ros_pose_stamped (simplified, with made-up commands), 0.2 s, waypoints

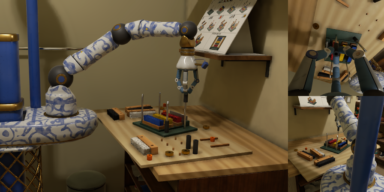R 570 -250 193, 2 0 -100, -100 -1 -2, 13, tips 0 -14 147, 12 7 147, -13 8 146. Base. Camera 25 -1562 445, 26 95 -20, 97 -26 3
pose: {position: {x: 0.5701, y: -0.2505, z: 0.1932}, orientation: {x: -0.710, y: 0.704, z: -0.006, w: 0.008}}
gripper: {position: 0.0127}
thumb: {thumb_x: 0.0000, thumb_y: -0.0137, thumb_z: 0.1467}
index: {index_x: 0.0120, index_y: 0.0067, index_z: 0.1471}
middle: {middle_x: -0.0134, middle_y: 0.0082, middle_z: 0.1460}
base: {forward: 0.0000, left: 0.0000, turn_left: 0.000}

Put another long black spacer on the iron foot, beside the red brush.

pose: {position: {x: 0.5704, y: -0.2505, z: 0.1930}, orientation: {x: -0.710, y: 0.704, z: -0.007, w: 0.008}}
gripper: {position: 0.0000}
thumb: {thumb_x: 0.0000, thumb_y: -0.0058, thumb_z: 0.1430}
index: {index_x: 0.0026, index_y: -0.0001, index_z: 0.1419}
middle: {middle_x: -0.0062, middle_y: 0.0041, middle_z: 0.1429}
